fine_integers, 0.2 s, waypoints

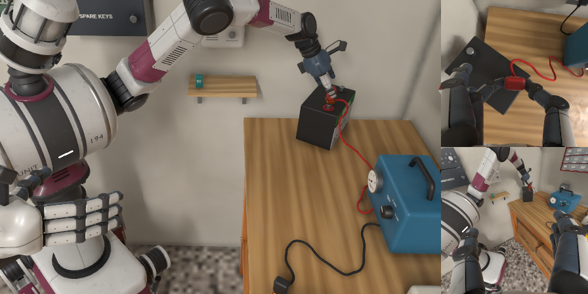R 494 -85 386, -27 92 -28, 96 27 -3, 126, tips 0 -75 145, 23 74 147, 0 74 147, -23 74 147. L 435 750 206, 37 37 -85, 72 -69 1, 27, tips 0 24 144, 23 -78 145, 0 -21 146, -23 -78 145. Camera 950 -211 810, -56 54 -63, 69 73 0
49431,-8503,38584,-11866,-15414,-8605,12610,0,-7530,14510,2303,7362,14675,0,7362,14675,-2303,7362,14675,43489,75016,20568,-26131,-11132,-7428,2711,0,2358,14415,2303,-7846,14487,0,-2124,14596,-2303,-7845,14488

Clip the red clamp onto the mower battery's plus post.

49405,-8524,38591,-11866,-15418,-8610,12610,0,-7528,14510,2303,7361,14675,0,7361,14675,-2303,7361,14675,43497,75021,20071,-26072,-11126,-7504,1221,0,-278,13254,2303,-7872,14486,0,1665,12582,-2303,-7872,14487
